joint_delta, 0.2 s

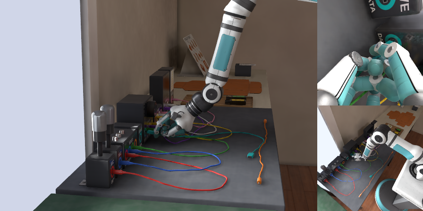R joints -4 68 97 6 -34 70, 729 35 27, 75 0 -67, 21 -95 23, 16, tips 0 16 122, 12 -5 146, 7 10 146, 16 -12 101, 23 8 78. Torso joints 812. Base. Camera 407 1730 519, 18 -96 -21, -98 -19 0

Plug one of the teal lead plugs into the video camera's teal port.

R501503481500509499511t500512478i503501501m502503501r496495492l498499515 B500500500
